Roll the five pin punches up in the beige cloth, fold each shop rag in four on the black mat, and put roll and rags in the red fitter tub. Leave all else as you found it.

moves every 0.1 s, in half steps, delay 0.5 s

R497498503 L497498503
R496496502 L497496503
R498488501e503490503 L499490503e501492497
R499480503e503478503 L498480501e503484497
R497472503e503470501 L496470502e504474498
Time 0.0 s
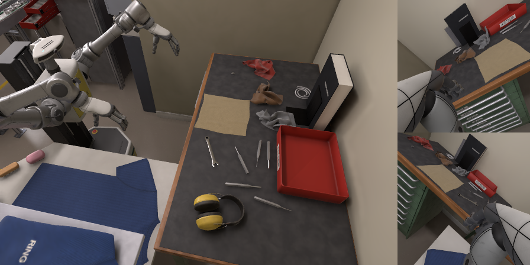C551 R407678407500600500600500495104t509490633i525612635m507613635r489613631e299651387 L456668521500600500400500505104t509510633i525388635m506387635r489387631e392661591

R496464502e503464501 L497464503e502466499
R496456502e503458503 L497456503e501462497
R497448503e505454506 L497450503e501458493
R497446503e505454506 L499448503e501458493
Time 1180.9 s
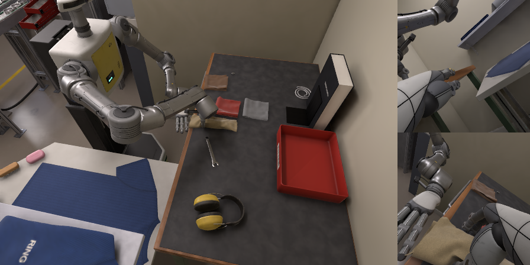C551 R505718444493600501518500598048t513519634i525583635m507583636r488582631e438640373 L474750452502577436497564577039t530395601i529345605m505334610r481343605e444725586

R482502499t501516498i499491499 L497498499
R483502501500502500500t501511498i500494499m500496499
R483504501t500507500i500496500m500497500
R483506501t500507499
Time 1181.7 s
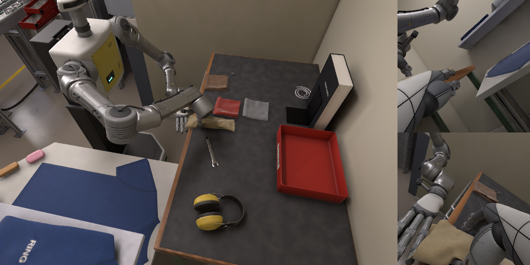C551 R501717444493600501520500598045t514521634i525581635m507582635r488582632e436637370 L474750452502577436497564577039t530395601i529345605m505334610r481343605e444725586

R481504502t501512498i500493499
R481504502t501511498i500494499
R484504503502502499500t500508499i500496499m500497499
R484504503t500508499
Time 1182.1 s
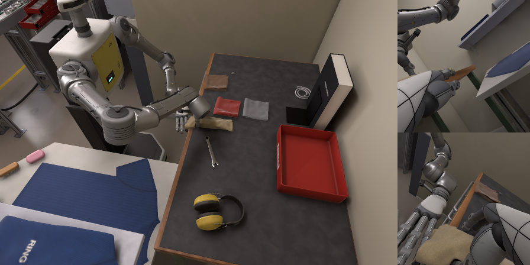C551 R498717444493600501519500598046t514520634i525582635m507582636r488582632e434636369 L474750452502577436497564577039t530395601i529345605m505334610r481343605e444725586

R482504504t500508499
R482504504 L498496501
R482504504t501508499
R484504503t501508499
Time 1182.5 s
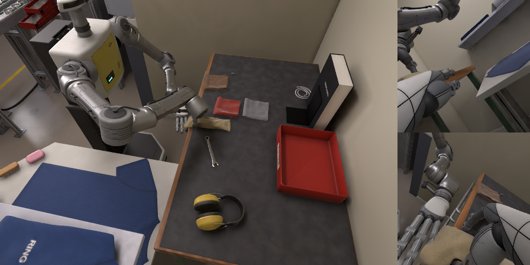C551 R496717445494600501520500598045t514520634i525581635m507582635r488582632e433636368 L474750452502577436497564577039t530395601i529345605m505334610r481343605e444725586

R484504503t501509499i500495500e501494502
R482504504t501511499i500494500e501494502
R483502506501502502500t501512499m500496500e500500500
R482504504t501513498i499493499m500496499r500498499e499506498
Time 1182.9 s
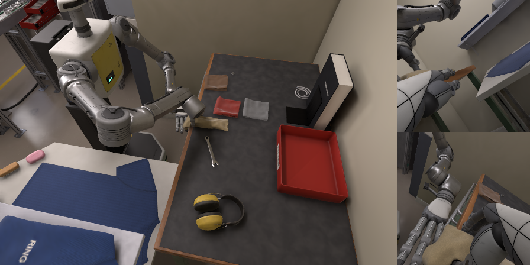C551 R493718445494600501520500598046t514520634i525582635m507582635r488582632e431635367 L474749452502577436497564577039t530395601i529345605m505334610r481343605e444725586

R484504503t501515498i499492499m500495499
R487502501500500500500t501516498
R490502502t501512498i500494499m500496499
Rt500507499i500496499m500497500r500499500
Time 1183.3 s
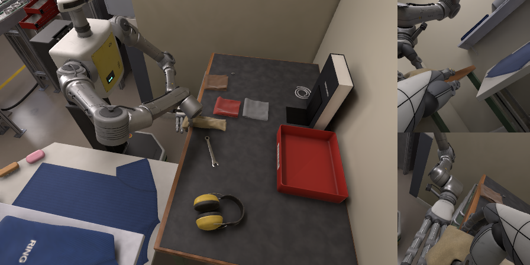C551 R489718446493600502521500598046t514520634i525582636m507582635r488582632e430633367 L474749452502577436497564577039t530395601i529345605m505334610r481343605e444725586

Rt500507499i500495499
Rt500507499
Rt500507499
Rt500507499
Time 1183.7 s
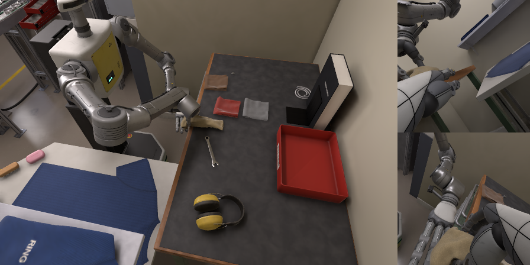C551 R488718446493600501521500598042t514523634i525581636m507582635r488581631e429633366 L474749452502577436497564577039t530395601i529345605m505334610r481343605e444725586

Rt500507499
Rt500508499
Rt500508499 L498494501
Rt500508499 L498492501
Rt500507499 L498492501
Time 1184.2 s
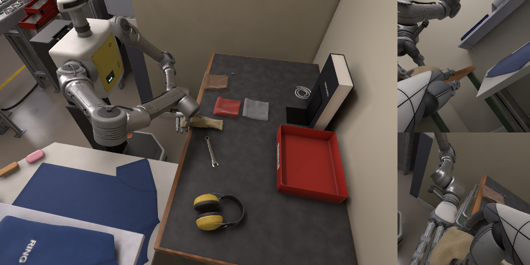C551 R488718446493600501521500598043t514522634i525581635m507582636r488582631e429633366 L474749452502577436497564577039t530395601i529345605m505334610r481343605e444725586

Rt500507499 L498492501
Rt500508499 L497492499
Rt500508499 L497492499
Rt500508499 L498494501r499499499
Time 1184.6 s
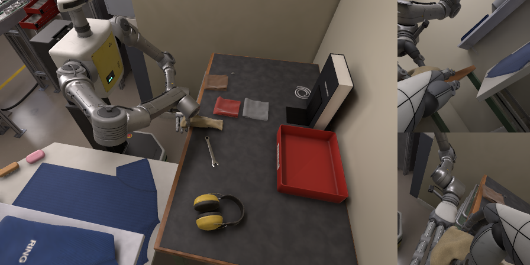C551 R488718446493600501521500598043t514522634i525581635m507582636r488582631e429633366 L474749452502577436497564577039t530395601i529345605m505334610r481343605e444725586

Rt500508499
Rt500508499 Lr499498498
Rt500508499
Rt500508499 Lr500498497
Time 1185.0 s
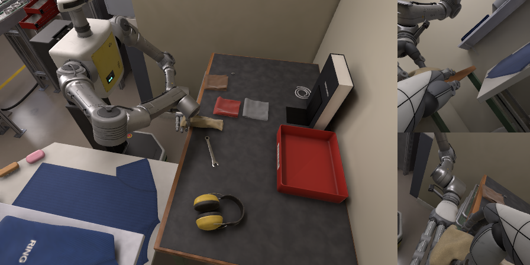C551 R488718446493600501521500598043t514521634i525581635m507582636r488582631e429633366 L474748452502577436497564577039t530395601i529345605m505334610r481345606e443725586

Rt500508499
Rt500508499
Rt500508499
Rt500508499
R494504501t500508499 L496496502r499497497
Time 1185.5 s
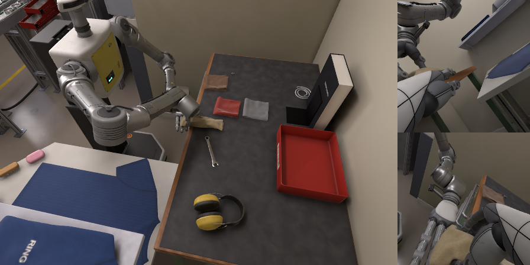C551 R488718446493600501521500598043t514521634i525581635m507582636r488582631e429633366 L474748452502577436497564577039t530395601i529345605m505334611r481344606e443725586

R490504502t500508499 L494496501
R488504503t500508499 L490496502r499498497
R486504504t500508499 L488496503
R486504504t500508499 L488496503r500498497
R486504504499500498500t500508499 L490496502
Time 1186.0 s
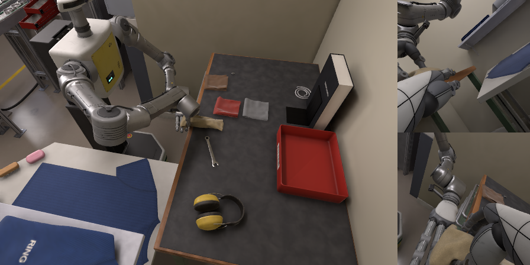C551 R488718446493600501521500598043t514521634i525581635m507582636r488582631e429633366 L474748452502577436497564577039t530395601i529345605m505334610r481344606e443725586

R486504502t500508499 L490496502r500496495
R484504503t500508499 L488496503
R485504505502500499500t500508499 L488496503
R486504504t500508499 L488496503
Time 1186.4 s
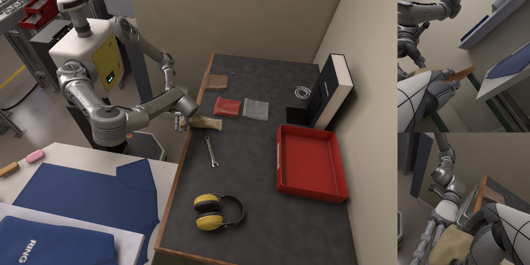C551 R486718446493600501521500598043t514521634i525580635m507581636r488581631e428632365 L472748452502577436497564577039t530395601i529345605m505334610r480345607e441727586

R486504502t500508499 L488496503r500496495
R486504504t500508499 L489496505
R486504504499500498500t500508499 L489496505
R486504504t500508499 L488494503
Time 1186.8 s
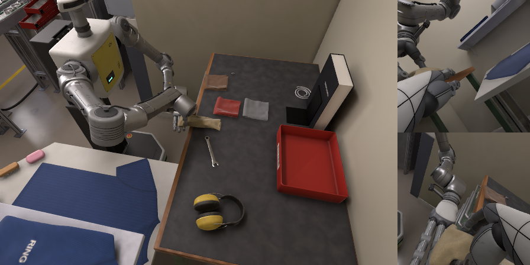C551 R484718447494600501521500598043t514521634i525580635m507581636r488581631e427631364 L470748453502577436497564577039t530395601i529345605m505334610r481344606e439728586

R485502505t500508499 L488494503
R484504503t500508499 L488496503r500495494e492504502
R486504502t500508499 L488496503e492504502
R486504504t500508499 L488496503e494504501
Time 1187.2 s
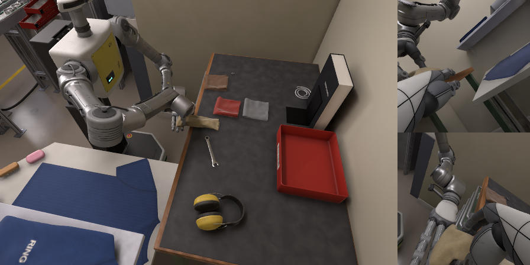C551 R481718447495600501521500598043t514521634i525580635m507581636r488581631e426631364 L467748453502577436497564577039t530395601i529345605m505334610r481344606e437729587

R486504504t500508499 L489496505e495502502
R486504504t500508499 L489494505e495502502
R486502504501500497500t500508499 L488494503e495502502
R486502502t500508499 L488496503r499496495e495502502
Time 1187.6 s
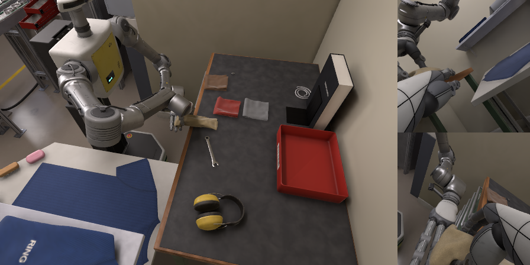C551 R479718448496600501521500598043t514521634i525580635m507581636r488581631e425630363 L466748454502577436497564577039t530395601i529345605m505334610r481344605e435730587

R486504502t500508499 L490496502e496502502
Rt500507499 L492496502e498500501
Rt500507499m500497499 Le503498501
R495502504t500507499
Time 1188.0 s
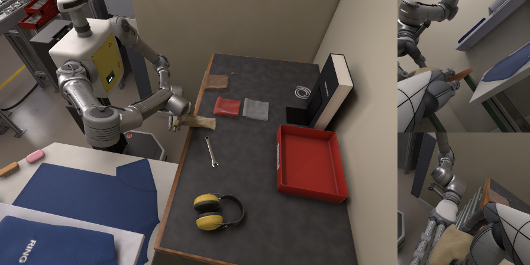C551 R477718448496600501521500598043t514521634i525580635m507581636r488581631e424630363 L463748454502577436497564577039t530395601i529345605m505334610r481343605e433731587

Rt500508499 Lr500497496
Rt500508499
Rt500508499
Rt500508499
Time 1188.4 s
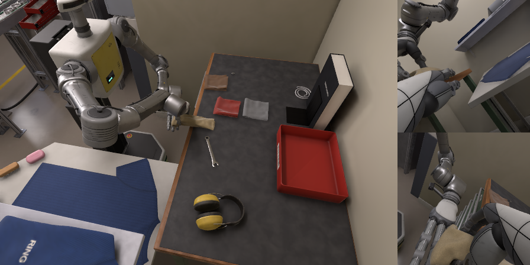C551 R476718448497600501521500598042t514522634i525579635m507581636r488581631e424629362 L462748454502577436497564577039t530395601i529345605m505334610r481343605e432732587

Rt500508499
Rt500508499
Rt500508499
Rt500508499
Rt500508499
Rt500508499
Rt500508499
Rt500508499
Rt500508499
Rt500507499i500497500m500498500 Lr500496495
Rt500502500i500502500m500502500r500503500
Rt499493500i500509500m500509500r500509500
Rt498487500i500514500m500513500r500513500 Lr500497495
Rt498487500i500512500
Lr500499498
Rt500497500 Lr500500499
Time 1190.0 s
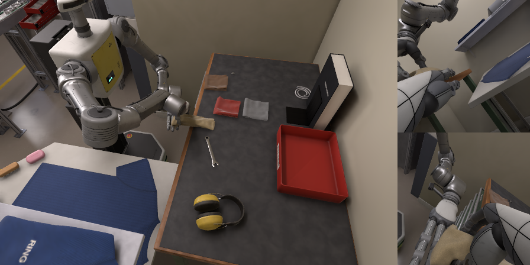C551 R476718448497600501521500598042t514521634i525579635m507581635r488581631e424629362 L462748454502577436497564577039t530395601i529345605m505334610r481343605e432732587

hold
Lr499500500
Lr499500501
hold
